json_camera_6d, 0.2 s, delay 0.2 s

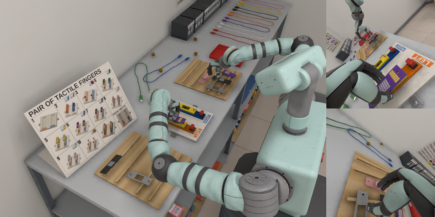R 256 -165 1524, -3 73 68, -48 -61 63, 41, tips 13 13 104, 17 66 105, 4 67 105. L 47 38 1313, 3 74 67, -49 60 -64, 29, tips 13 -19 105, 18 -60 105, 4 -61 105. Base. Camera 1847, 1 -74 -68
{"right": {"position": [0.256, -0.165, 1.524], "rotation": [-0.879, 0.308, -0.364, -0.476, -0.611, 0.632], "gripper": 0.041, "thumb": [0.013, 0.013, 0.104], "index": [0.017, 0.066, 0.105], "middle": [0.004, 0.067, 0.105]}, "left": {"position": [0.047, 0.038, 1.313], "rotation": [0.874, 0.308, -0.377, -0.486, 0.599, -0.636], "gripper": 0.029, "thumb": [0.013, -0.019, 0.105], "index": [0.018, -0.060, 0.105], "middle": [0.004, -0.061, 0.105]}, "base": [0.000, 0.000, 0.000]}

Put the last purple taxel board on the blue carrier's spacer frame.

{"right": {"position": [0.282, -0.187, 1.552], "rotation": [-0.980, 0.125, -0.156, -0.199, -0.682, 0.704], "gripper": 0.041, "thumb": [0.013, 0.013, 0.104], "index": [0.017, 0.066, 0.105], "middle": [0.004, 0.066, 0.105]}, "left": {"position": [0.059, 0.027, 1.335], "rotation": [0.860, 0.325, -0.392, -0.509, 0.595, -0.623], "gripper": 0.014, "thumb": [0.014, -0.033, 0.101], "index": [0.017, -0.050, 0.103], "middle": [0.003, -0.056, 0.103]}, "base": [0.000, 0.000, 0.000]}
